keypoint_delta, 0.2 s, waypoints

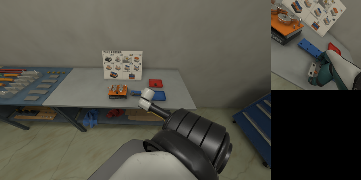R 67 636 479, 0 100 0, 3 0 100, 39, tips 15 10 125, 14 84 125, 6 44 74, -10 40 66, -21 39 59. Base. Head -43 47. Camera 675, 0 73 68, 100 0 0

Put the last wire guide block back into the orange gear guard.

R500520500500500504500500496t500499500i500500500m500500500r500500500l500500499 B499500500 E501500
